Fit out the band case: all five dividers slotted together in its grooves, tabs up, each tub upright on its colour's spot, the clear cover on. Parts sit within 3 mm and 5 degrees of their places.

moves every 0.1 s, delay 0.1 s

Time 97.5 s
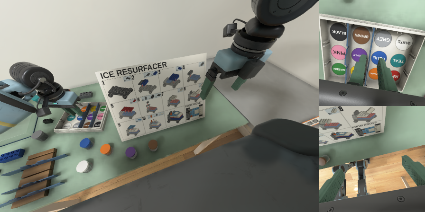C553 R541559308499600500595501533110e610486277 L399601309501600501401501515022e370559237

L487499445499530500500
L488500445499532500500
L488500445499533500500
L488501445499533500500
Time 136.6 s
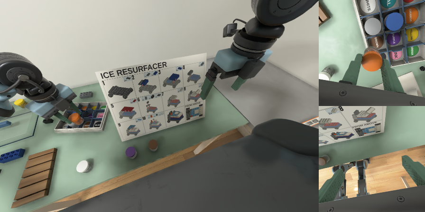C553 R541559308499600500595501533110e610486277 L406592309501600500547500588037e371548242

L478504547500515501500
L480506545501514501500
L485505534501510501500
L490504522500506501500
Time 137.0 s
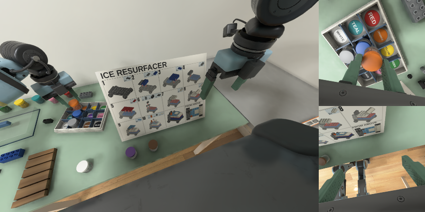C553 R541559308499600500595501533110e610486277 L396594329502600500565499576037e381547254

L496502511
hold
L500500500501500500500
hold
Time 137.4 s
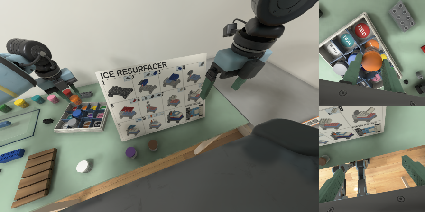C553 R541559308499600500595501533110e610486277 L395595333501600500567500574037e383546256

hold
L501506500
L501513500
L501523500
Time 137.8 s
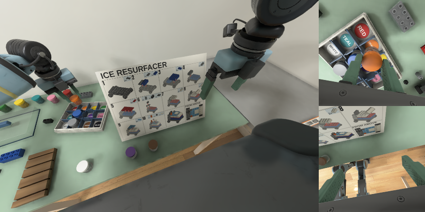C553 R541559308499600500595501533110e610486277 L395597333501600500567499574037e383548256

L501529500
L500524500
L500516500
L500508500
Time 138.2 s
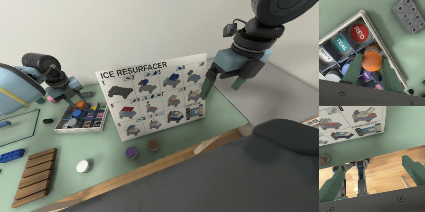C553 R541559308499600500595501533110e610486277 L395607333501600500567499574037e384552256

L500503500500500500510
L500500500500500500508
hold
hold
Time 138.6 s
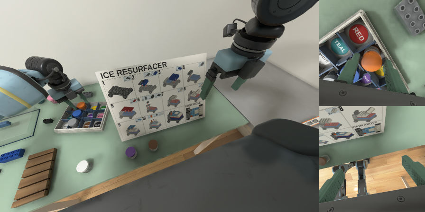C553 R541559308499600500595501533110e610486277 L395608333501600500567499574045e384553256

L500498500
L500492500
L502486496500500500513
L509484481
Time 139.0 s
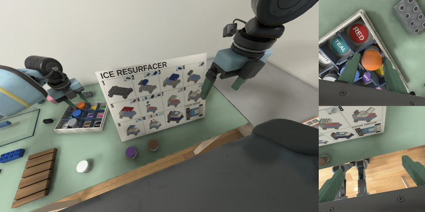C553 R541559308499600500595501533110e610486277 L395606333501600500567499574045e383551255

L516486465
L520492454
L522498450
L523501449e479499470
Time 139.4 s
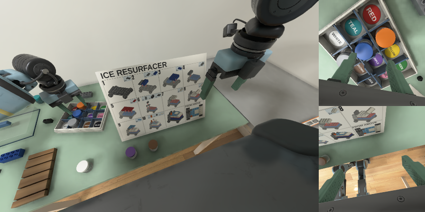C552 R541559308499600500595501533110e610486277 L402601317500600500567499574058e372552243

L523500449e482499471
L524500448e485501473
L524500448
L523501448
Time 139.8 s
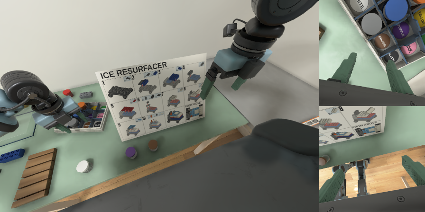C553 R541559308499600500595501533110e610486277 L413601292500600500567500574058e365552231

L523501449500500500487
L523503450
L522504452499500499508
L516503464
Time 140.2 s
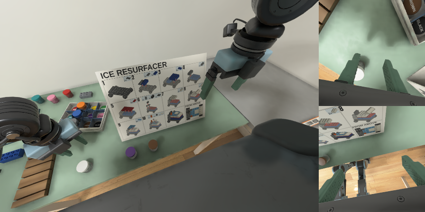C553 R541559308499600500595501533110e610486277 L423602270500600501567499574047e362553222

L511502477
L505502488
hold
hold
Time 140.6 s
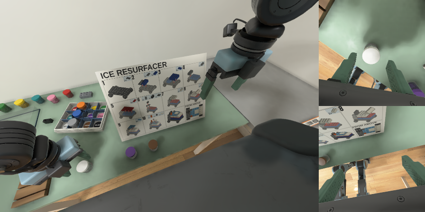C553 R541559308499600500595501533110e610486277 L426603263500600500567500574058e361554220

hold
hold
hold
L500506500
L500512500
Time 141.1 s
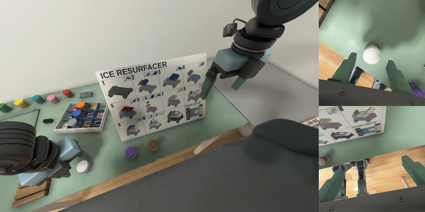C553 R541559308499600500595501533110e610486277 L426604263500600500567500574058e362554220

L500514500e502504500
L501512500e501502500
L500507500
L500503500
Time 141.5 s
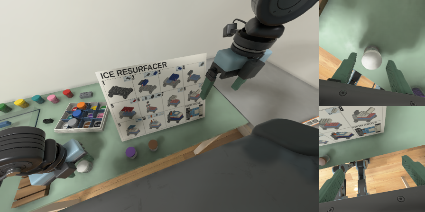C553 R541559308499600500595501533110e610486277 L426609264500600500567500574058e362556220

hold
L500500500500500501475
hold
L500499500500500500500
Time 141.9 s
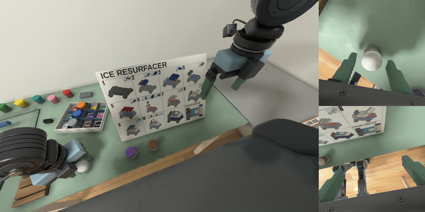C553 R541560308499600500595501533110e610486277 L426609264500600500567500574038e362556220

hold
L500500500
hold
L500499500500500500495
L500493500
L500485500
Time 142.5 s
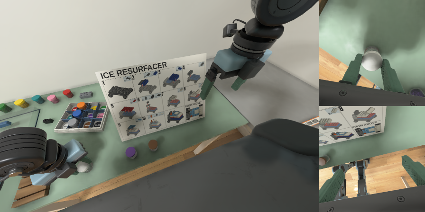C553 R541559308499600500595501533110e610486277 L426608264500600500567500574037e362555220

L498473502
L495464506
L484468517
L472480529
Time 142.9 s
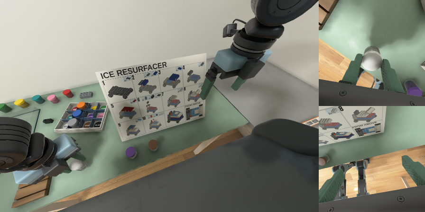C553 R541559308499600500595501533110e610486277 L424596266500600500568500574037e361549221

L466491535
L464497537
L464500537e501495505
L463501537
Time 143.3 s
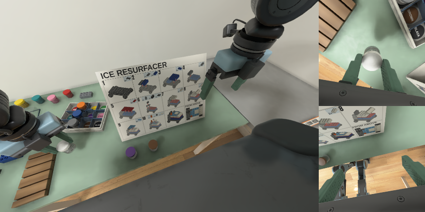C553 R541559308499600500595501533110e610486277 L409592281501600499567500574037e361547221

L464502537
L464503538
L465504536
L467506534
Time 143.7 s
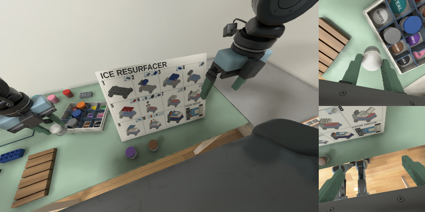C553 R541559308499600500595501533110e610486277 L391593299501600500567500574037e363547227

L476506526
L484505517
L492502508500500500500
hold
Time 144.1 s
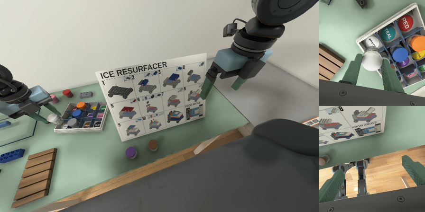C553 R541559308499600500595501533110e610486277 L384595307501600500567499574037e365548232

L500500500
hold
L500501500
L499506500
L499512500
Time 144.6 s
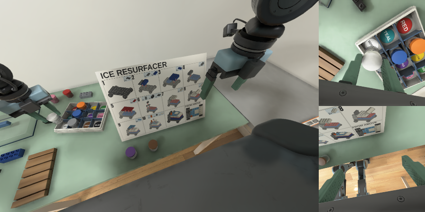C553 R541559308499600500595501533110e610486277 L384595307501600500567499574037e365548232

L499522500
L499528500
L500524500
L500516500
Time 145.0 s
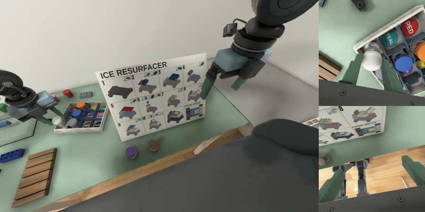C553 R541559308499600500595501533110e610486277 L383606307501600500567499574037e366552231

L500508500
L500503500500500500510
L500500500501500500508
hold
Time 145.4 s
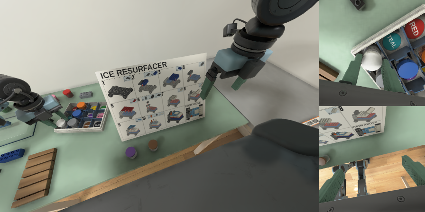C552 R541559308499600500595501533110e610486277 L383608307501600500567499574047e366553231

hold
L500499500
L500493500
L503486498500500500513
